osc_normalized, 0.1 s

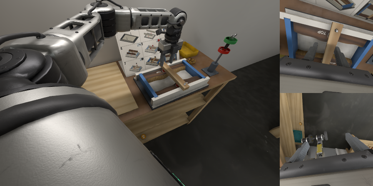R 371 -282 261, 0 0 -100, 0 -100 0, 110. L 547 304 128, 0 0 -100, 94 -33 0, 50. Base. Head 45 52. Camera 93 53 486, 43 44 -79, 71 -70 0

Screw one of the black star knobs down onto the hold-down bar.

[0.000, 0.000, 0.000, 0.000, 0.000, 0.000, -1.00, -0.122, 0.124, 0.009, 0.002, -0.002, 0.062, 0.08, 0.000, 0.000, 0.000, 0.000, 0.000]
